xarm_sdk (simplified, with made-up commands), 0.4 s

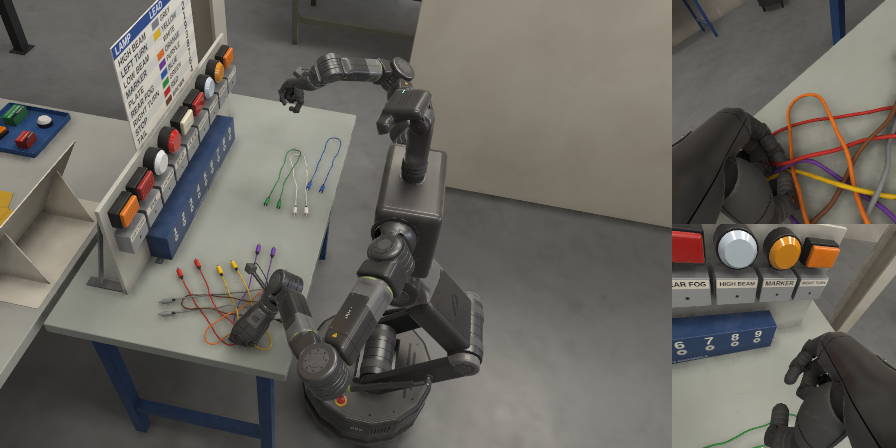R 437 -337 274, 22 26 -94, 77 -64 0, 11, tips 17 28 106, 17 66 108, 6 43 74, -10 40 66, -21 39 59. L 386 345 -5, 29 -12 -95, -40 -92 0, 0, tips 18 -36 106, 19 -52 107, 6 -43 74, -10 -40 66, -21 -39 59. Base. Camera 71 1073 1299, 8 -68 -73, -98 -20 8
right.set_servo_cartesian([437.2, -337.1, 274.3, 180.0, -20.0, 50.2])
right.set_gripper_position(102)
right.move_thumb(17.3, 28.1, 106.2)
right.move_index(17.5, 65.6, 107.5)
right.move_middle(6.1, 43.4, 74.4)
right.move_ring(-9.7, 40.2, 66.4)
right.move_little(-21.2, 39.2, 59.4)
left.set_servo_cartesian([386.0, 344.8, -5.0, -179.8, -18.2, -23.8])
left.set_gripper_position(0)
left.move_thumb(18.3, -35.8, 105.6)
left.move_index(19.4, -51.8, 107.3)
left.move_middle(6.1, -43.4, 73.8)
left.move_ring(-10.0, -40.1, 65.7)
left.move_little(-21.5, -39.0, 59.4)
base.move(0.0, 0.0, 0.0)

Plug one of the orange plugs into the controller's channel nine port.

right.set_servo_cartesian([437.8, -336.3, 274.3, 180.0, -19.9, 50.2])
right.set_gripper_position(107)
right.move_thumb(17.3, 27.9, 106.4)
right.move_index(17.7, 65.4, 108.0)
right.move_middle(6.0, 43.5, 74.8)
right.move_ring(-9.8, 40.6, 66.3)
right.move_little(-20.7, 39.2, 59.4)
left.set_servo_cartesian([385.2, 345.3, -9.2, -179.9, -17.9, -23.9])
left.move_thumb(21.4, -59.5, 90.0)
left.move_index(24.4, -30.8, 90.6)
left.move_middle(6.2, -43.4, 68.5)
left.move_ring(-9.9, -40.3, 60.5)
left.move_little(-20.4, -39.5, 55.6)
base.move(-0.1, 0.0, 0.0)
